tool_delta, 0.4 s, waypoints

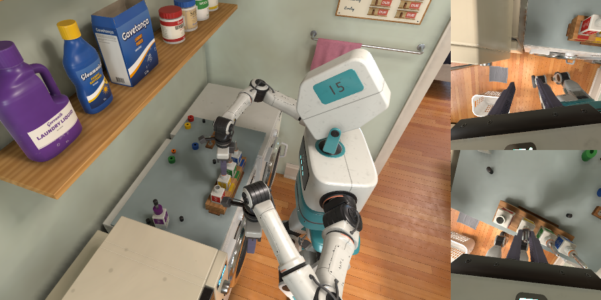R -20 952 823, 0 100 0, 4 0 100, 18. L 74 882 452, 0 100 0, 10 0 100, 60. Base. Camera 1121, -1 71 71, 100 1 0

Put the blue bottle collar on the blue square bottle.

R500500492500500500508 L499499500 B500500500
